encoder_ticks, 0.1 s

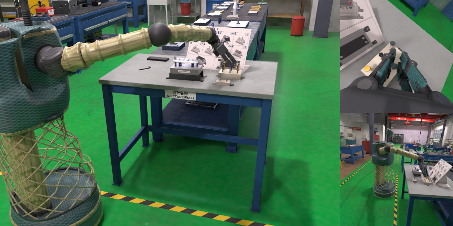R joints 111 44 54 65 77 55 64, 1035 -569 105, 52 -37 -77, -58 -81 0, 15. Torso joints 552. Base. Camera -621 -1765 706, 62 66 -42, 72 -69 -3
3311,2546,2657,2784,2925,2675,2777,15,552,0,0,2048

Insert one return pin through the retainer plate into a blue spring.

3315,2545,2658,2782,2928,2680,2772,0,552,0,0,2048
